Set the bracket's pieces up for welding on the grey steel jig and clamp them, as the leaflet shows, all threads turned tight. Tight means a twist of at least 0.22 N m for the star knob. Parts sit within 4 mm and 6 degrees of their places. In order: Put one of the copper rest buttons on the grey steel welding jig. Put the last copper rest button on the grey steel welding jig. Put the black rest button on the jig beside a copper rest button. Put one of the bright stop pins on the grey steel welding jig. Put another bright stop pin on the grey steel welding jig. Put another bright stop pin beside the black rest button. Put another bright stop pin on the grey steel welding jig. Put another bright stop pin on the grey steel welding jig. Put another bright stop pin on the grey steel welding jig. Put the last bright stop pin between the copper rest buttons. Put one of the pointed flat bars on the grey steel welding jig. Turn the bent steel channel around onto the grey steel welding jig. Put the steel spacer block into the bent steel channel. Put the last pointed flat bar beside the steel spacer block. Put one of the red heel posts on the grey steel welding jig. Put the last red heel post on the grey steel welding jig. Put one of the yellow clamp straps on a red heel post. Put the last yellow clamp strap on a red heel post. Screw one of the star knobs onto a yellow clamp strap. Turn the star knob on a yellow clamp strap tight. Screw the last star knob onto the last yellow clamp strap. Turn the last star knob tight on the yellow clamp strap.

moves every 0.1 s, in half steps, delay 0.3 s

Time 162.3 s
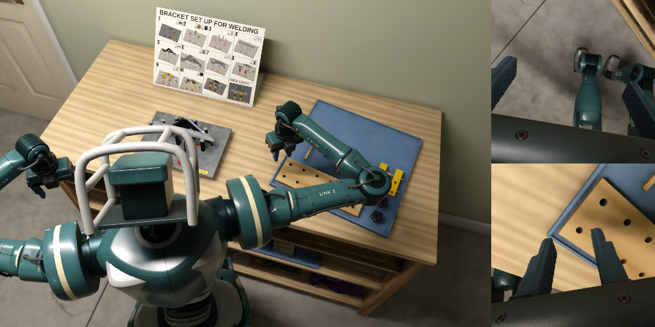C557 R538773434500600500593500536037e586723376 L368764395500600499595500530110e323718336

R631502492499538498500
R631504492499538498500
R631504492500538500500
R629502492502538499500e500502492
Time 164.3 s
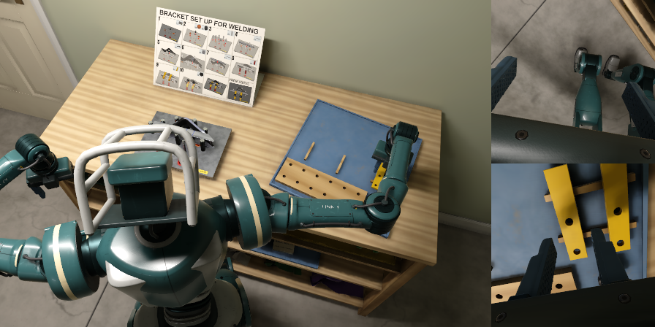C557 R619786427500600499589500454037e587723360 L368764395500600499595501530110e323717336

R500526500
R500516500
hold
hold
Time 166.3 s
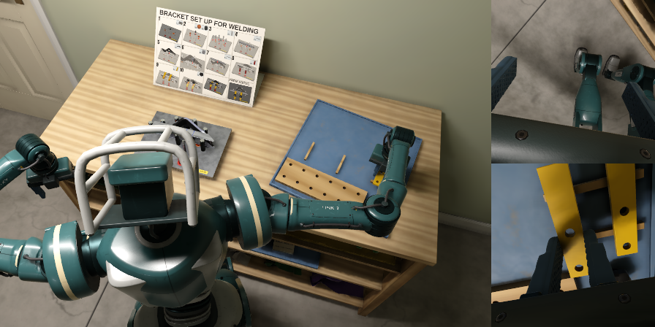C557 R618787426500600500588500453023e587724358 L368764395500600499595501530110e323718336

R380490516
R376496517501496502500
R374498517501496502500
R374498517501496502500
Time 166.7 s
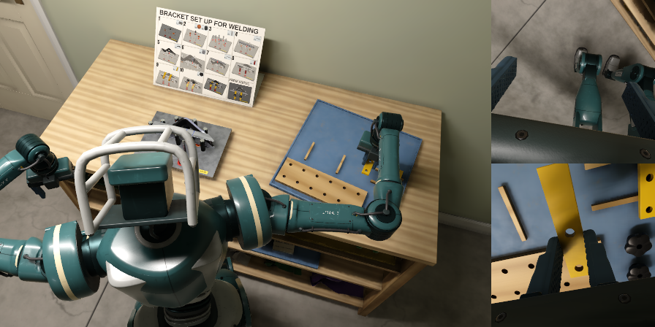C557 R602775429501600500589499455023e587723355 L368764395500600499595501530110e323718336

R372498518501496502500
R372498518501496502500e499508556
R374498517499496502500
R374496517499496502500
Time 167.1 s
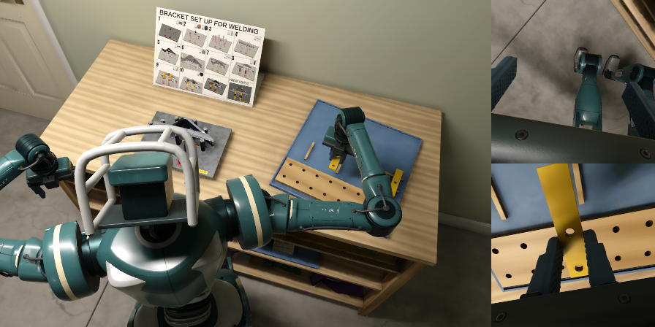C557 R575774433501600501590499457023e587722358 L368764395500600499595501530110e323718336

R374496517500496500500
R376496517500496500500
R376498517501496502500
R376498517501496502500
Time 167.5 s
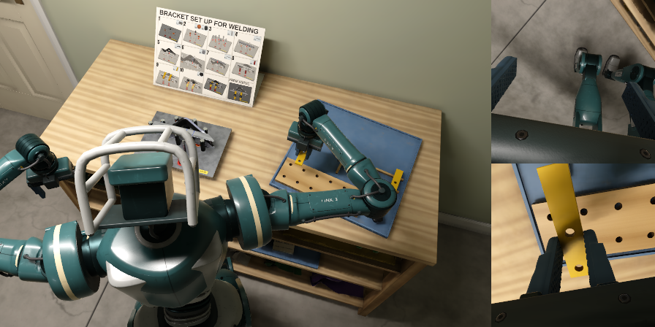C557 R548773436500600500592500460023e586723372 L368764395500600499595501530110e323718336

R375496515500496500500
R375496515500496500500e433502609 Le499500498
R376496517501496502500
R376496517501496502500
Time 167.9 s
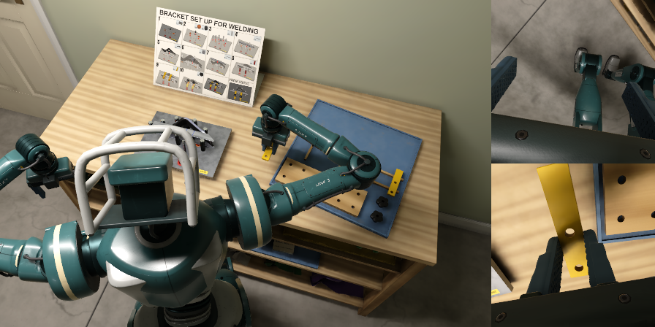C557 R520773440501600500593499463023e580725395 L368764395499600499595501530110e323718336

R376496517501496502500
R376496517500496500500
R375496515500496500500
R375496515501496502500e389492557
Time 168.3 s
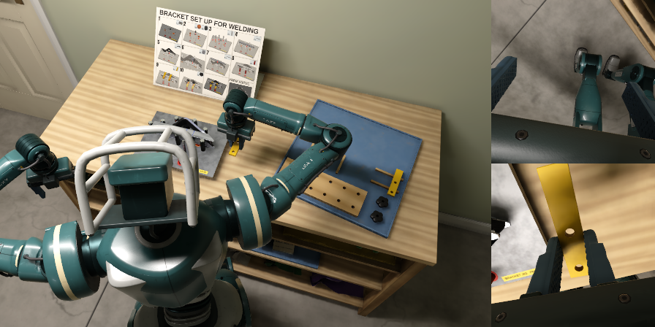C557 R493772444501600500594499466023e563726418 L368764395499600499595501530110e323718336

R376496517501496502500
R380496518501496502500
R386496516502496501500
R400498514502496501500
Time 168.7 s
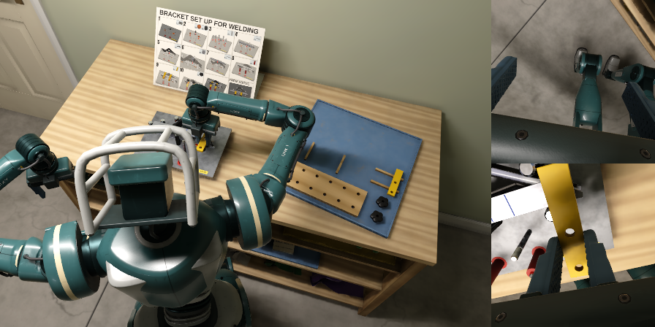C557 R466772448501600499595499468023e538725434 L368764395499600499595501530110e323718336

R416500512
R441504511500498500500
R463506509
R485504504
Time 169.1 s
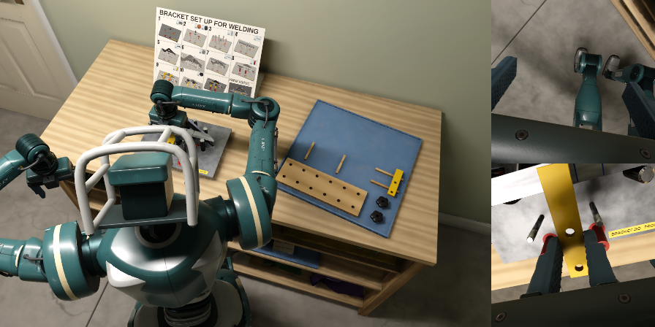C557 R441771451501600500596499471023e514724439 L368764395500600499595501530110e323718336

R496500501
hold
hold
R500508500501498502500
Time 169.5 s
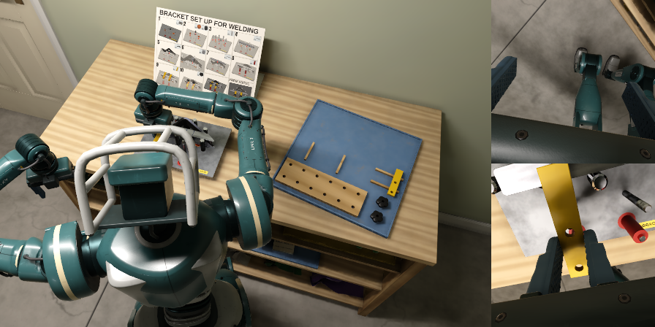C557 R432772452501600500596499472023e505724439 L368764395500600499595501530110e323718336

R502516499
R502522499502498499500
R500522500
R500522500
R500520500
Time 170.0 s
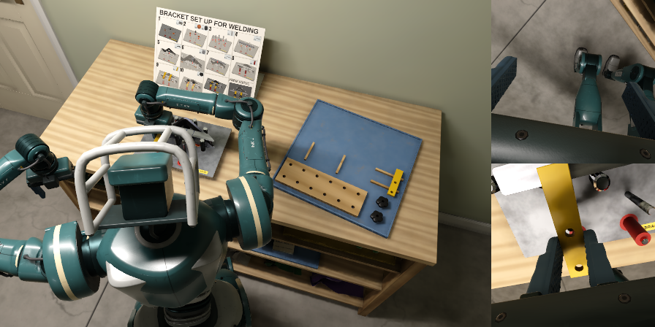C557 R432774452500600500596500473023e505726439 L368764395500600499595501530110e323718336

hold
hold
R500500500
hold
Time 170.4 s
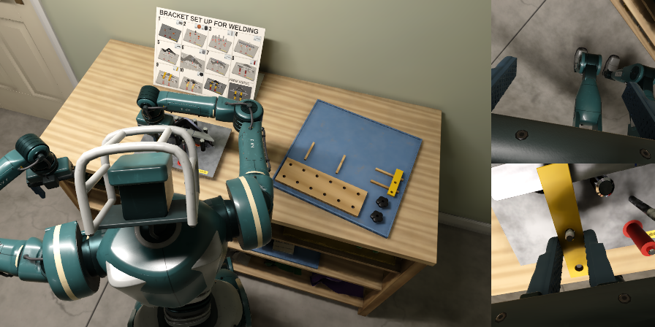C557 R432779452500600501596500473023e505728439 L368764395500600499595501530110e323718336

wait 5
R500502500500500500510
R500502500500500500509
hold
hold
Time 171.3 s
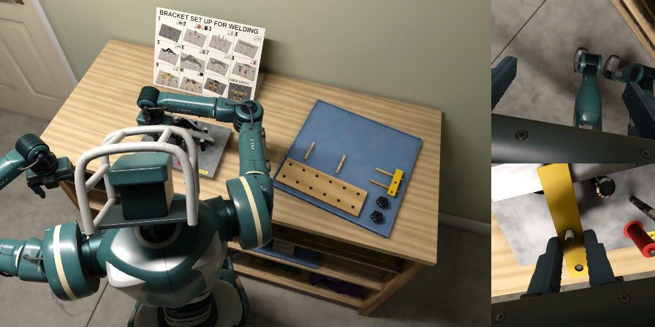C557 R432779452500600501596500473024e505728439 L368764395500600499595501530110e323718336

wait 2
R504480501
R514464498500500500505
R544462494
R574470489500502500500
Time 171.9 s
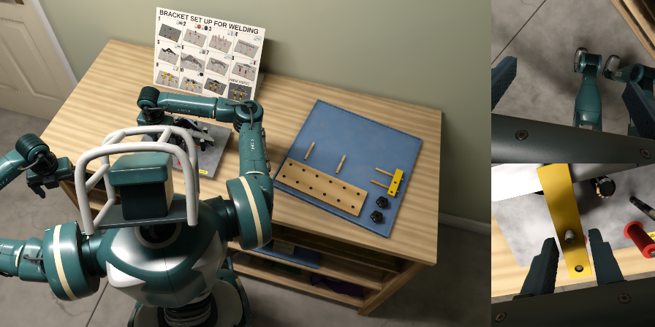C557 R432779452500600500596500473032e505728439 L368764395500600499595501530110e323718336

R602482487500504500500
R620496484500504500500
R627504480498504501500
R629504480498504501500
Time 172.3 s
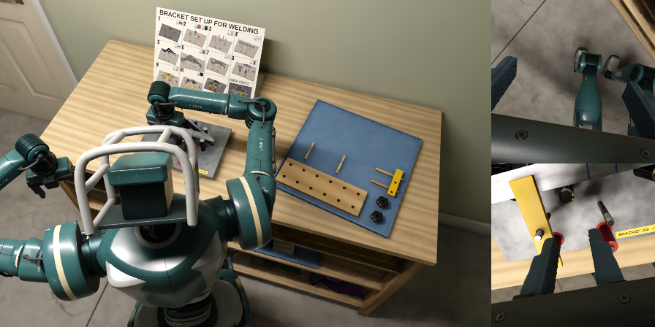C557 R443772451500600501596500473032e514725439 L368764395500600499595501530110e323718336

R627504480
R627504480499504498500
R630504482499504498500
R630504482498504499500
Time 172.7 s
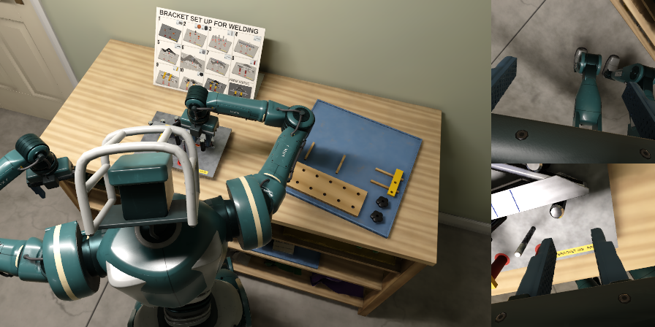C557 R471772446499600501595501470037e541726432 L368764395500600499595500530110e323718336

R629504480498504499500
R627504480499504498500
R628502482500504500500
R628502482500504500500
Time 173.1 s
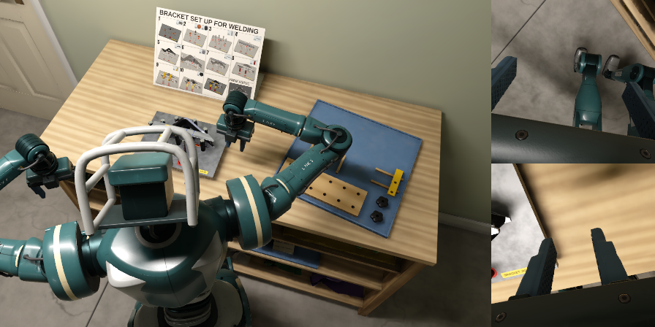C557 R499773442499600500594501467037e566726415 L368764395500600499595500530110e323718336

R629502480499504498500
R629504480499504498500e534492393
R627504480499504498500e521498400
R628502482500504500500
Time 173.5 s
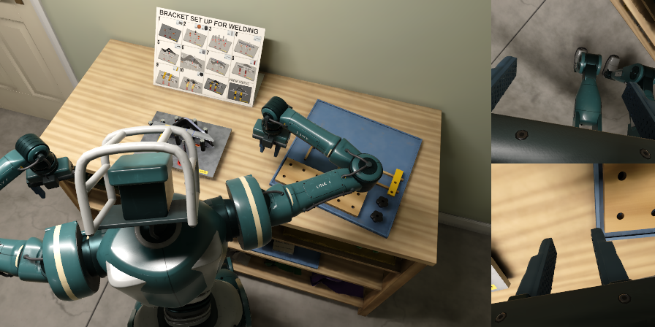C557 R527773438499600501593501464037e582724390 L368764395500600499595500530110e323718336

R628502482500504500500
R629502480499504498500
R627502480499504498500e499500446
R627502480499504498500e497500461
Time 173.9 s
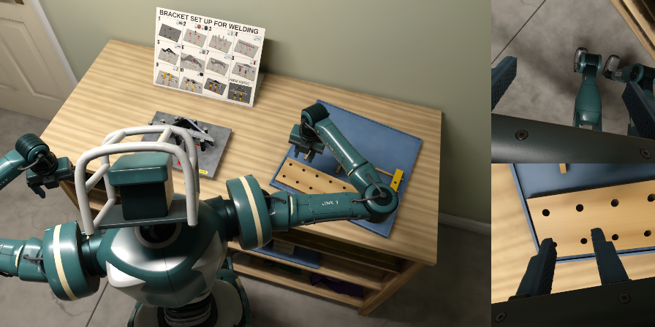C557 R555774433499600501592501461037e587723367 L368764395500600499595501530110e323718336

R627504480499504498500e498500470
R627504480499504498500e498498486
R628502482e499498498
R628502482499504498500e502504508
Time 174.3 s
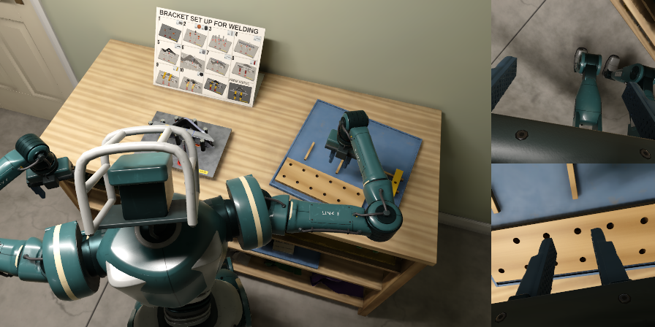C557 R583774428499600500591501458037e587722354 L368764395500600499595501530110e323718336

R626502483
R620508484500504500500
R598524486
R573534492499502498500
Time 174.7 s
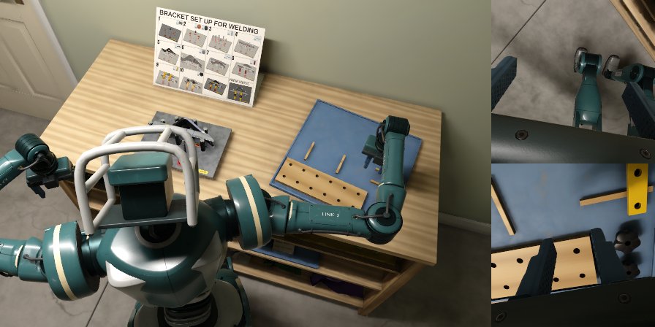C557 R611775424499600500590501456037e587723353 L368764395500600499595501530110e323718336

R543538496
R517536501e498512509
R503522503
hold
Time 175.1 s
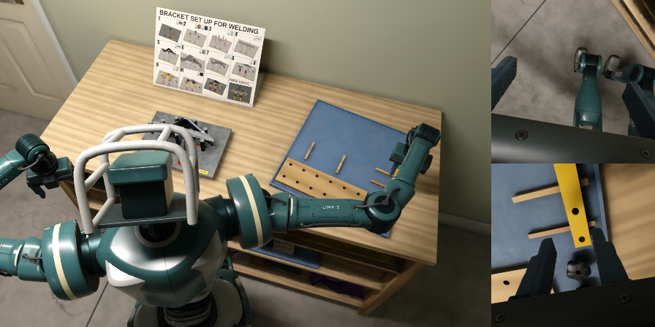C557 R631780420498600499589501454037e587722360 L368764395500600499595501530110e323717336

hold
hold
R495516497
R491532496
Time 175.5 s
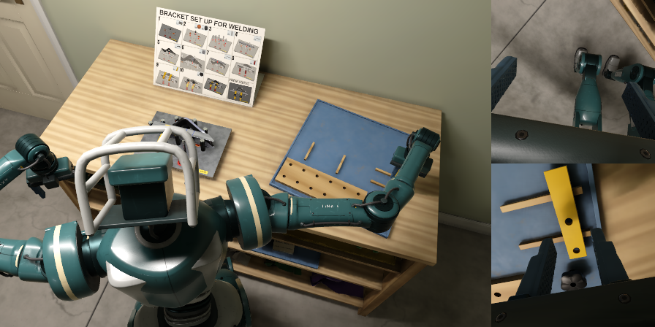C557 R632784421499600500589501454037e587724361 L368764395500600499595501530110e323718336

R493536496501500498500
R495532497
R498530499
R500526500
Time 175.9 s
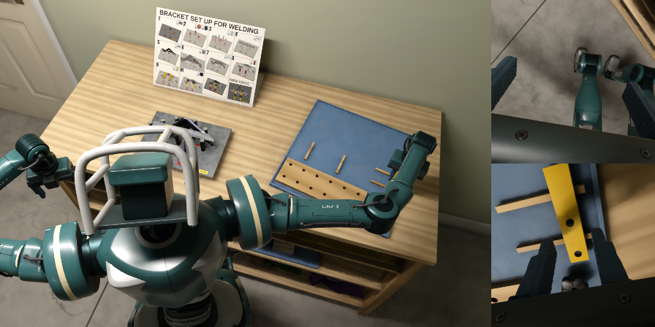C557 R631789420499600500589500454037e587724361 L368764395500600499595501530110e323718336

R500514500
R500504500
hold
hold
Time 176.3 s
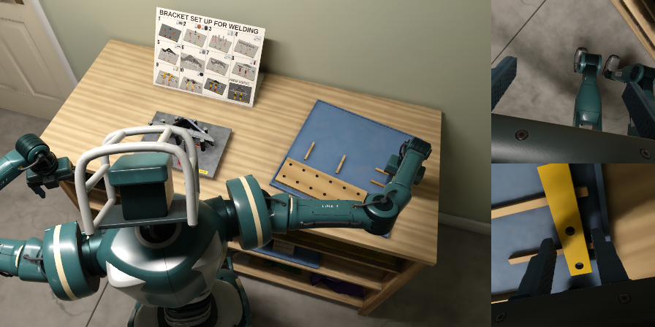C557 R631795420500600500589500454037e587725360 L368764395500600499595501530110e323718336

R500500500500500500463
hold
hold
hold
hold
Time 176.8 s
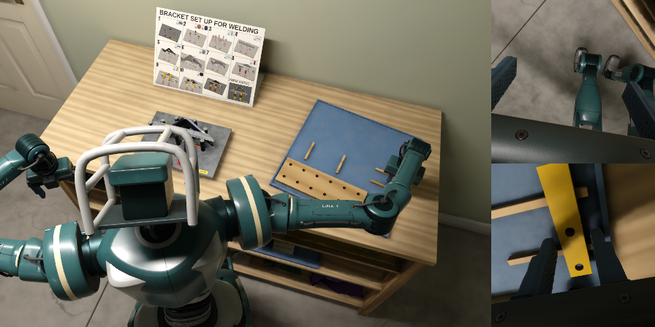C557 R631795420500600500589500454031e587725360 L368764395500600499595501530110e323718336

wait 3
R500480500
R498458501
R494432502e498492486
R484418502e497492482
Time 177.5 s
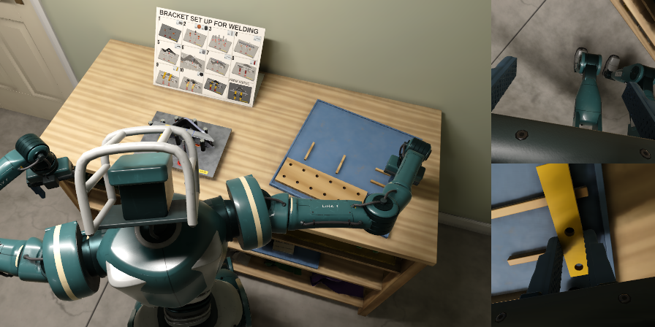C557 R631795420500600500589500454023e587725360 L368764395500600499595501530110e323718336

R448428509e499492475
R410448513500498500500
R387470518500496500500
R376490517500496500500
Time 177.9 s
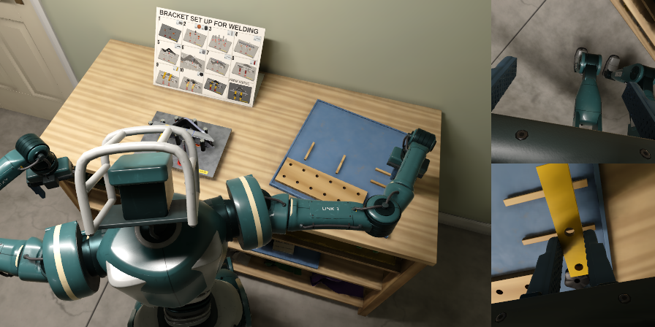C557 R629782420500600500589500454023e587723358 L368764395500600499595501530110e323718336

R370496518501496502500e498502486
R368498519501496502500e500504500
R368498519499496502500e502502514
R368498519499496502500e504506528
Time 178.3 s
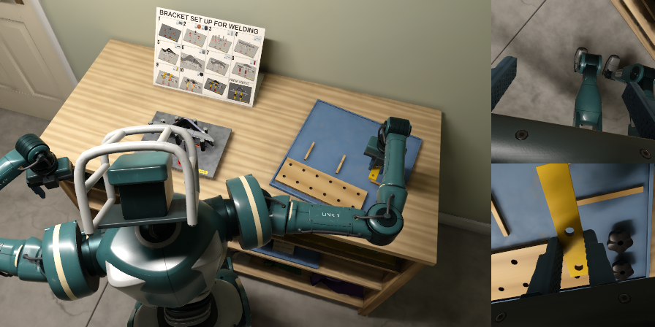C557 R606774424502600500590499456023e586721351 L368764395500600499595501530110e323718336

R366498520499496502500
R369498521501496502500
R368498519501494502500
R368498519
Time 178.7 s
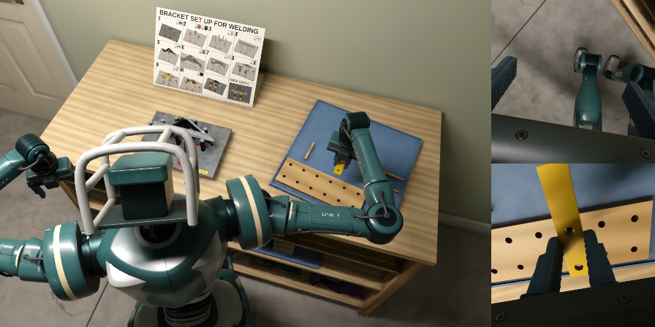C557 R578774428502600500591499459023e587722353 L368764395500600499595501530110e323718336

R368498519499496502500
R368498519499496502500
R370496518501496502500
R370496518501496502500
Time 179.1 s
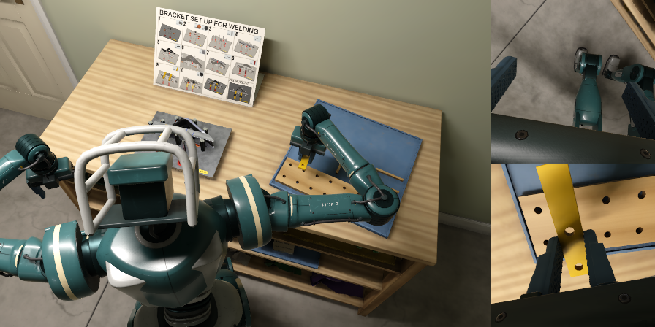C557 R550773432501600500592499462023e587722367 L368764395500600499595501530110e323718336

R372496518500496500500
R370496518500496500500e431508622 Le499500498
R370496518501496502500e417500615
R370496518501496502500
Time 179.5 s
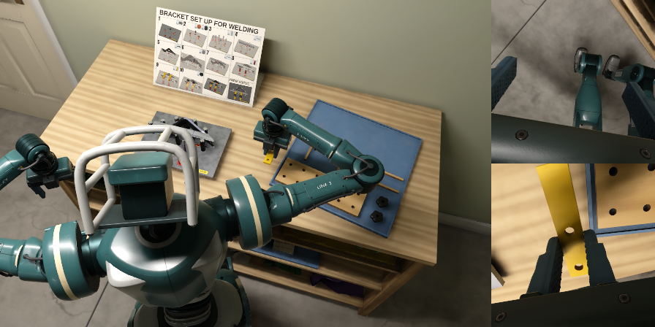C557 R521772436501600500593499464023e581724392 L368764395500600499595501530110e323718336

R372496518500496500500
R372496518500496500500
R372496518501496502500
R378496516501494502500
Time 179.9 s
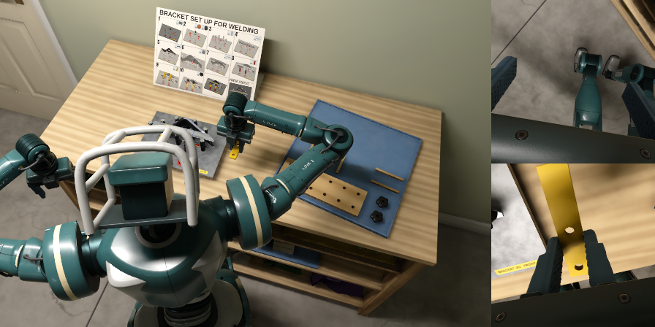C557 R493772440501600500595499467023e563726418 L368764395499600499595501530110e323718336

R394496516
R412500513501498502500
R436504510501498502500
R460506507
